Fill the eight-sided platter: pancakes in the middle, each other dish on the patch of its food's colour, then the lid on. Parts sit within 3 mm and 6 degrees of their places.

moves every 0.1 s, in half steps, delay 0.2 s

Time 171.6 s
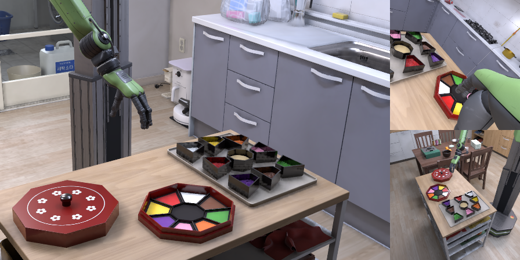C523 R463645610500600500589500454096t515488623i521606624m504606625r487607622e399539637

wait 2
Ri501500500r500489501
Ri502500500m501500500r500458494
Ri502500500m502500500r502437467
Rm502500500r503450448
Rr502479458
Rr501497480
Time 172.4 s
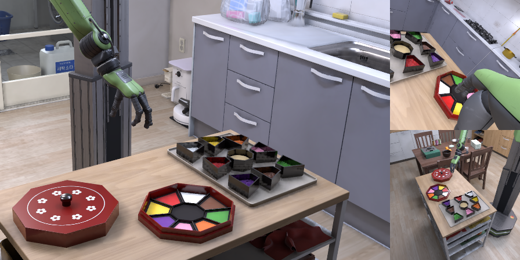C523 R463645610500600500589500454096t515488623i523605624m505606625r488549602e399539637

Rr500499493
Rr500500495
B500500504
B500500515
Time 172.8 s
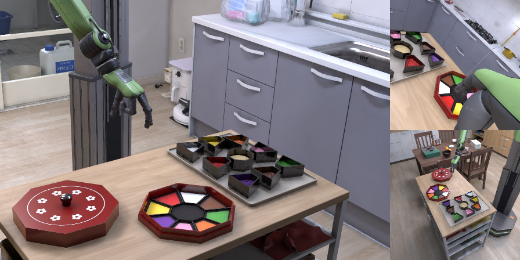C523 R463645610500600500589500454096t515488623i523606624m506606625r490539569e399539637

B500500530
R504498501 B500500545
B500500558
B500500568
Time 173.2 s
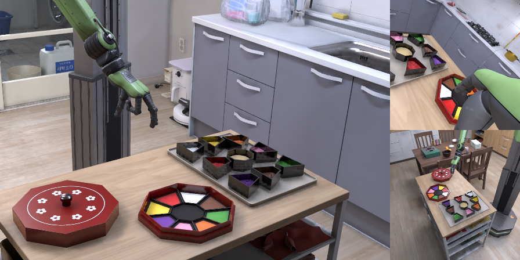C523 R471645612500600500591500459096t515488623i523606624m506606625r490540566e408539635

B500500574
R501498503 B500500576
B500500576
B500500573
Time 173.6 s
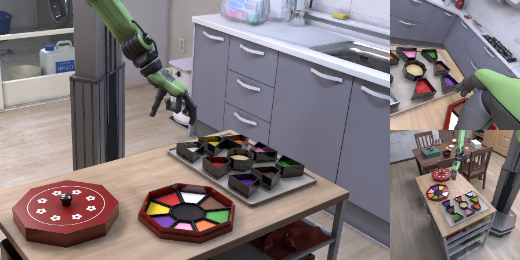C523 R500645620500600500597500478096t515488623i523606624m506606625r490540566e435539630

B500500567
B500500557
R498500499 B500500545
B500500530
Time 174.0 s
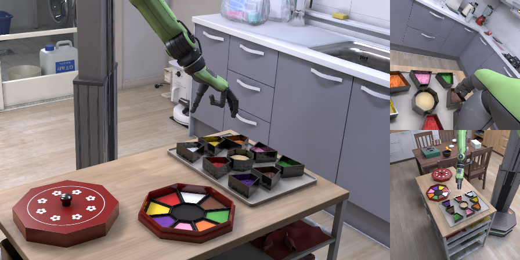C523 R527644635500600500600500498096t515488623i523606624m506606625r490540566e460539631

B500500515
R497500497 B506500504
B520500499
B536500499
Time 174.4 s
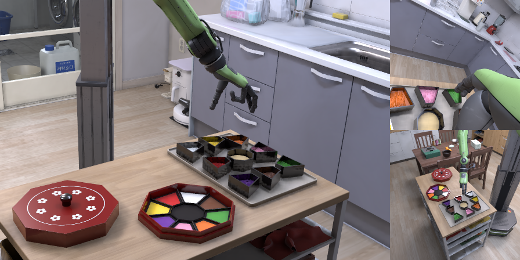C523 R536644642500600500600500506096t515488623i523606624m506606625r490540566e468539633

B548500499
R514504503 B552500500
B547500500
B535500500
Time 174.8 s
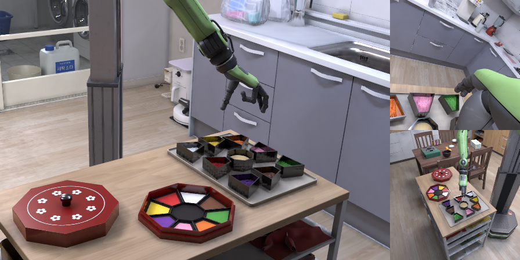C523 R550645642500600500600500505096t515488623i523606624m506606625r490540566e484539633

B518500499
B504500493
B498500480
R494498500 B498500463
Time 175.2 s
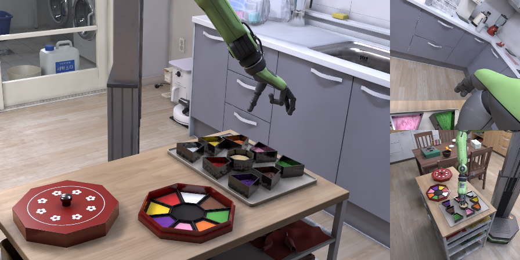C523 R564645643499600500600501505096t515488623i523606624m506606625r490540566e494539634

B500500448
R503502497 B501500437
R501502498 B501500430
B500500427
